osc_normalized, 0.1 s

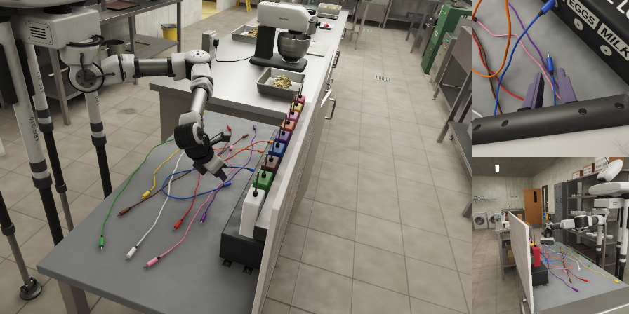R 730 -34 63, 29 49 -82, 86 -52 -1, 23. Base. Camera 1002 -885 717, -22 81 -55, 95 31 9

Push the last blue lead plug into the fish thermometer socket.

[0.000, 0.000, 0.000, 0.000, 0.000, 0.000, 0.58, 0.000, 0.000, 0.000]
